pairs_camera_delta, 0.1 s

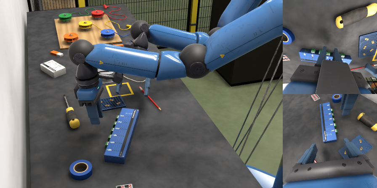R -32 -9 1192, -13 97 -20, -98 -10 14, 88. L -140 73 1085, 12 84 52, 18 -54 83, 25. Base. Camera 1565, 0 -84 -54

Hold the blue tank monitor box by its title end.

R: position x=+0 y=+1 z=+1 rotation rx=+0.0 ry=+0.0 rz=+0.0 | L: position x=+0 y=+1 z=+0 rotation rx=+0.0 ry=+0.0 rz=-0.1 | base forward=+0 left=+0 turn_left=+0.0
